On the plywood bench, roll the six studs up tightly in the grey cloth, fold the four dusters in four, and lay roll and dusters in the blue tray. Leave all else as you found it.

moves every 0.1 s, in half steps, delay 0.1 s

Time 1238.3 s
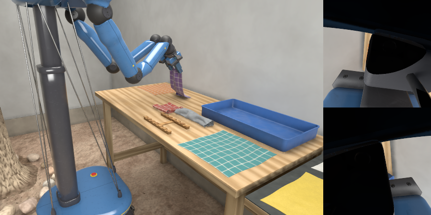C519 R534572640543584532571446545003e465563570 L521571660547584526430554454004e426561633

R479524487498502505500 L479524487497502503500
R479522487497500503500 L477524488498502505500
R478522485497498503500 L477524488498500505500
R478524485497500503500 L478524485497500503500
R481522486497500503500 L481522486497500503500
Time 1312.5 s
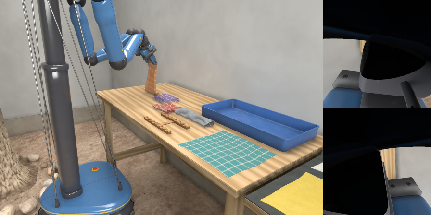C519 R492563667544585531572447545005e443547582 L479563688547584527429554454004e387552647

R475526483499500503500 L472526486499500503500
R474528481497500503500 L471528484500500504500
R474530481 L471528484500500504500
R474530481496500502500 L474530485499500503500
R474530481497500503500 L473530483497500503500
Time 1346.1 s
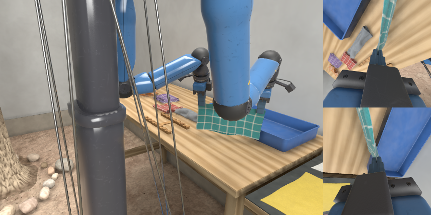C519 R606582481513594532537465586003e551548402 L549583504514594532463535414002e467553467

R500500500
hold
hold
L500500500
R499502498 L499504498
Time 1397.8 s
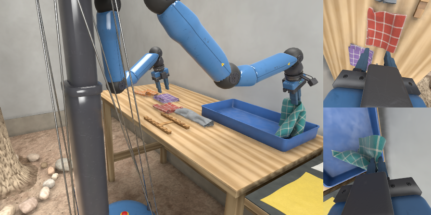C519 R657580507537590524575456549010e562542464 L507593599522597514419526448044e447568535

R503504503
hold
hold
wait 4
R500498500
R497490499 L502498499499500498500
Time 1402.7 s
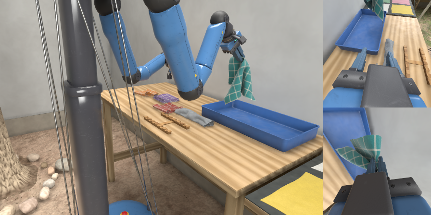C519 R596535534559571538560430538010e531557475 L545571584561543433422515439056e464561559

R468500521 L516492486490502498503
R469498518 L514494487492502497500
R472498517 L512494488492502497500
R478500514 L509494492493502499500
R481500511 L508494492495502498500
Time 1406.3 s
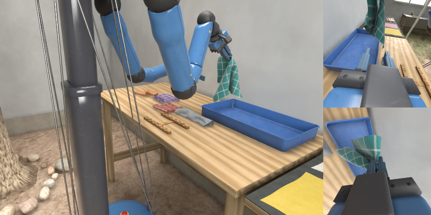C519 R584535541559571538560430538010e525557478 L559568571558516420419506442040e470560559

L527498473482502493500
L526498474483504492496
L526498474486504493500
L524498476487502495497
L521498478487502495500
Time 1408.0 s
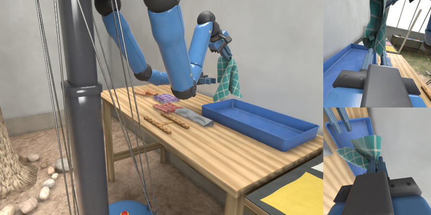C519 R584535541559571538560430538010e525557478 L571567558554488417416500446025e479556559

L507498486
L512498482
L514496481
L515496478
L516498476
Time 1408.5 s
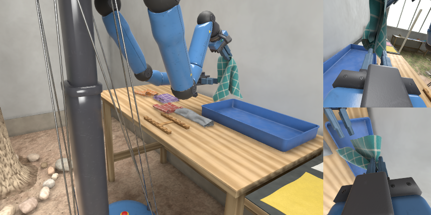C519 R584535541559571538560430538010e525557478 L574567555554488417416500446025e480557557

L516498478
L515496478
L512496482
L510498483
L508498488
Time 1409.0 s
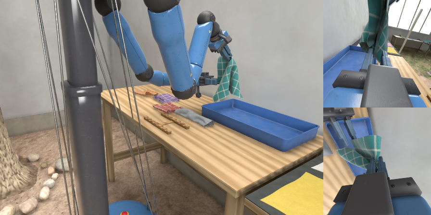C519 R584535541559571538560430538010e525557478 L578566549554488417416500446025e481557555

L506498493
hold
hold
L500500500500500500491
hold
hold
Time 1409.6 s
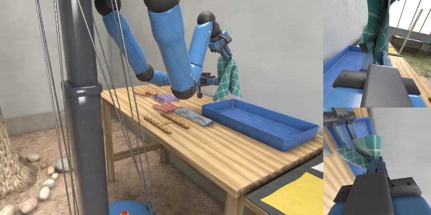C519 R584535541559571538560430538010e525557478 L579566547554488417416500446025e482557554

hold
L497498499500500500492
hold
L500500500500500500497
hold
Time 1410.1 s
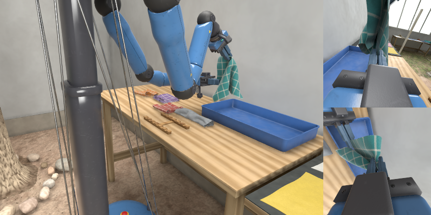C519 R584535541559571538560430538010e525557478 L579566547554488417416499446005e481557554

hold
hold
hold
hold
hold
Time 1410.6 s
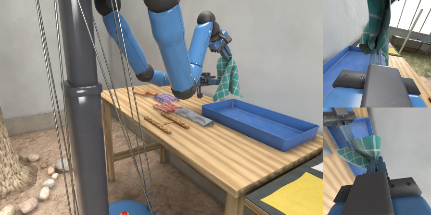C519 R584535541559571538560430538010e525557478 L579566547554488417416500446002e481557554

hold
hold
R500492500e499494498 L500492500e500494500
R500478500e499480498 L500478500e500480500
R499462498e500466500 L499462498e500466500
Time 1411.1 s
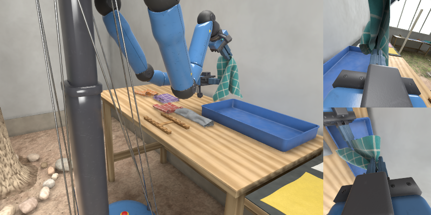C519 R584533541559571538560430538010e525556478 L579565547554488417416499446002e481556554

R499450498e502458504 L497452499e497460499
R500446500e502454505 L497448499e497460499
R500454500e501458502 L500454500e500458500
R500460500e499460498 L500458500e500458500
R500460500e498462496 L500458500e500458500
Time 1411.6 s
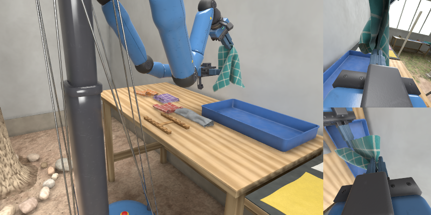C519 R584521541559571538560430538010e526545479 L579552547554488417416500446002e481546554

R500464500e495462493 L500466500e503458501
R498478501e493474490 L500480500e503466503
hold
hold
hold
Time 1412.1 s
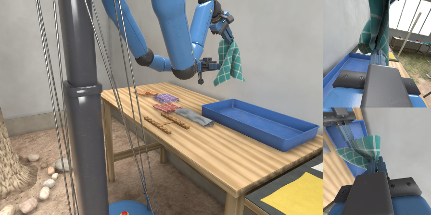C519 R584515541559571538560430538010e525537478 L579546547554488417416500446002e482536554

hold
hold
R499498498
B500497500
B499491500
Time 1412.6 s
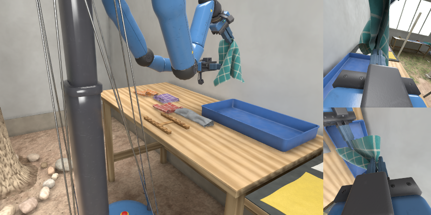C519 R584515541559571538560430538010e525537478 L579546547554488417416499446002e481537554

B497482500
R504500494502500499500 B495472500
L502498490502500499500 B494464500
R503498488 B494457500
B493452500
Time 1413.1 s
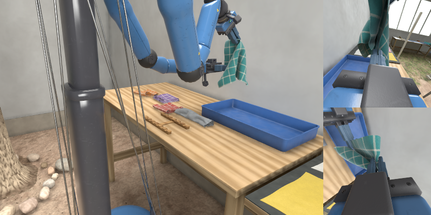C519 R590515529559571538559429538010e530537467 L585546535554487417416500446002e486537543

B492449500
B492447500
B492446500
B492447500
B492450500
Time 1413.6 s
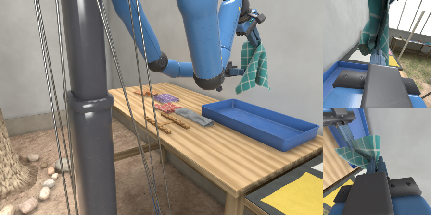C519 R602515502559571538560429538010e542537441 L597546507554488417416500446002e498537517

B493454500
B494460500
B495467500
B496475500
B497484500
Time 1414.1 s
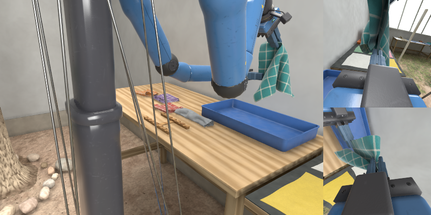C519 R612515480559571539560429538010e552537418 L607546486554488417416500446002e508537495

hold
hold
hold
hold
hold
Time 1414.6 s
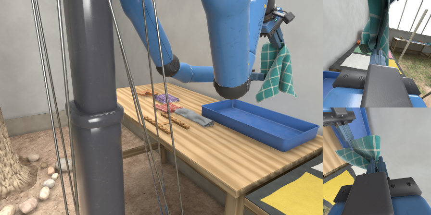C519 R612515479559571538559429538010e553537415 L607546485554487417416500446002e510537491

hold
hold
hold
hold
hold
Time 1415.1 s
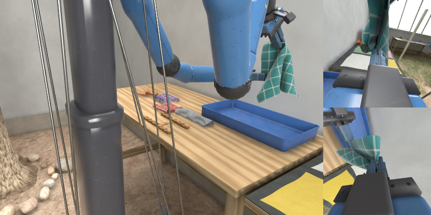C519 R613515478559571539560429538010e553537415 L608546484554488417416500446002e510537491

hold
hold
hold
hold
hold
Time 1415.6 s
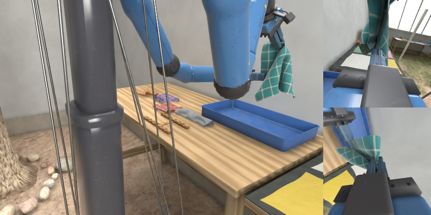C519 R613515478559571539560429538010e553537415 L607546484554488417416500446002e510537491

hold
hold
hold
hold
hold
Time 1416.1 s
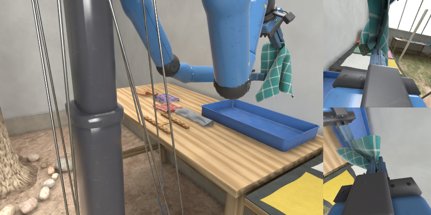C519 R613515478559571538560429538010e553537415 L607546484554488417416500446002e510537491

hold
hold
hold
hold
hold
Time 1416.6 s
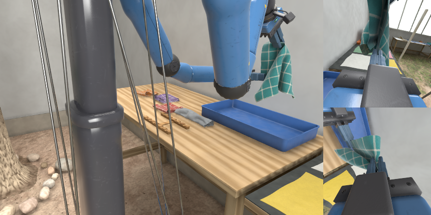C519 R613515478559571539560429538010e553537415 L607546484554488417416500446002e510537491

hold
hold
hold
hold
hold
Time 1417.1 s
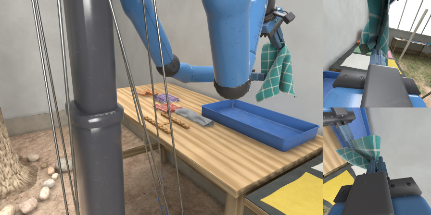C519 R613515478559571539560429538010e553537415 L607546484554488417416500446002e510537491

hold
hold
hold
hold
hold
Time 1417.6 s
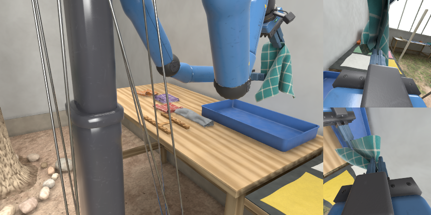C519 R613515478559571539560429538010e553537415 L607546484554488417416500446002e510537491

hold
R499500498 L495496502504498500500
R497502497 L490494507508496503500
R494502496501500497500 L487492510512496503500
R493504494 L483490512514496503500
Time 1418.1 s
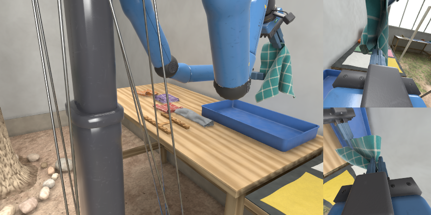C519 R612515478559571539559429538010e553537414 L606545485556492417417501444002e508538491

R493506494 L481488512517494504500
R493506494502500499500 L480488515519492505500
R492506492 L479486516522492506500
R492508492501500497500 L478486514522492506500
R490510493 L478486514524490505500
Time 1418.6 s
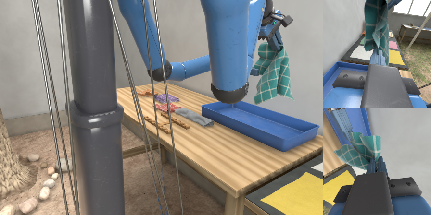C519 R611517476561569539558428537010e551539411 L601542489561510421421509440002e501541489

R490510493 L478484514524490505500
R490508493 L479484511523492503500
R490510493 L482486508521492504500
R490510493 L484486507521490504500
R492510492 L484484507523490503500
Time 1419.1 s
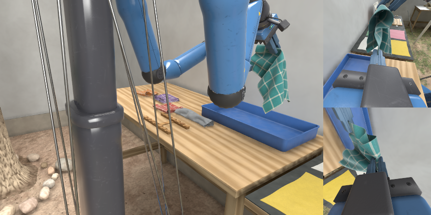C519 R608520474561569539558427537010e548541408 L595538492567529432426519436002e495543486

R490512493 L483484505523490503500
R489514494 L483484505523490503500
R489514494 L482484504523490503500
R489514494 L484484503523490503500
R489516496 L484484503525490502500
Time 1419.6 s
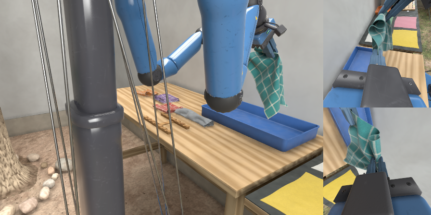C519 R605523473561569539558427537010e545543404 L590534494572545447432532434002e492545483

R489518496 L484484503525490502500
R488516497 L486484502522488501500
R488514497499500503500 L486484502522488501500
R489516496 L487484499523490503500
R489516496 L487484499523490503500
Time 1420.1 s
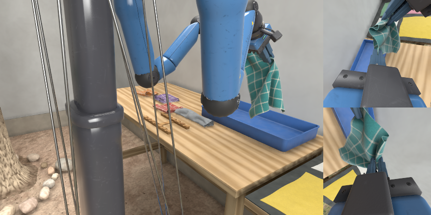C519 R602528472561569539559428537010e542545400 L586530495576556467438545436002e489546479

R490514498 L488486499523490503500
R489514500501498502500 L488486499523490503500
R488516503502498504500 L490486498526490504500
R486516504502498505500 L490484498528488503500
R485516505502498505500 L490484498528488503500
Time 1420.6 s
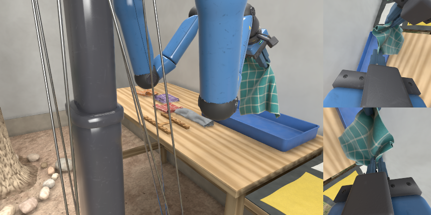C519 R599532472559570540560429537010e540546396 L583526494576564489442558442002e489546477

R485516506503498507500 L488484497526488504500
R486516508503498507500 L488484497525488502500
R486514508503496507500 L488486499525488502500
R486514508505496507500 L490488498523490503500
R488512507504498505500 L492488497521490502500
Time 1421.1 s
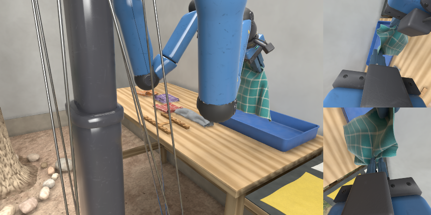C519 R595537474553573544563432537010e538546394 L580522494574566513447569451002e489546473

R487512506502498505500 L495490498519492503500
R489510505502498505500 L495490498514494503500
R493506505 L496492500509496500500
R497502503501498502500 L497496499506496499500
L498498501504498500500
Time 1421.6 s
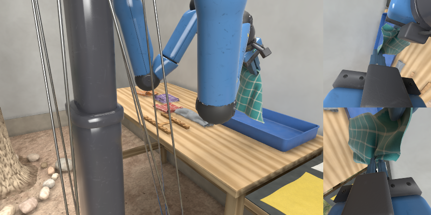C519 R593539476549574546565433536010e538547392 L578520493572564527449575458002e490546471

R500500500500500500518
hold
hold
hold
hold
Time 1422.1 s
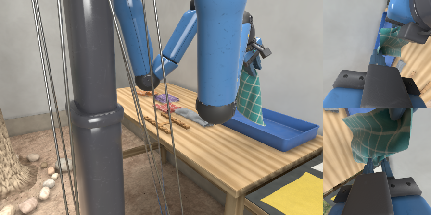C519 R593539476549574547565434536028e538547392 L578520493571564528449575459002e490546470

hold
R500500500500500500512
hold
R499500498500500500503
R499500492503500501500
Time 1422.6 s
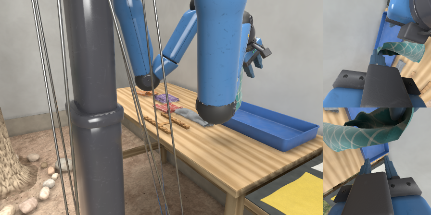C519 R593540476549574547565434536043e538547392 L578519493571564528449575459002e490546470

R498500486503498503500
R499500472505498507500
R500502461506496508504
R501504454507496510500
R501506452507494512500
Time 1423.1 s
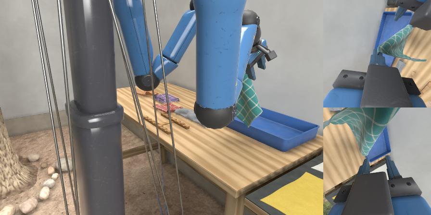C519 R592540469544574551568435535047e536548387 L578520493571564528449575459002e490546470

R502506451508494514500
R504506455508494514503
R504506463508494514500
R505506472508494514500
R506508480508494514500
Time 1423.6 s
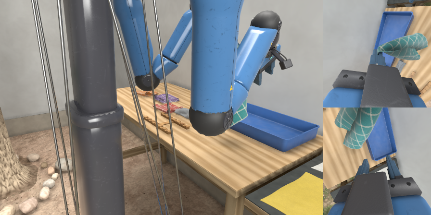C519 R593542457531574559574442534050e531548378 L578519493571564528449575459002e490546470

R509514485508494514503
R510518487509494516500
R510520487510492518500
R508524488510492518500
R509528490511492519503
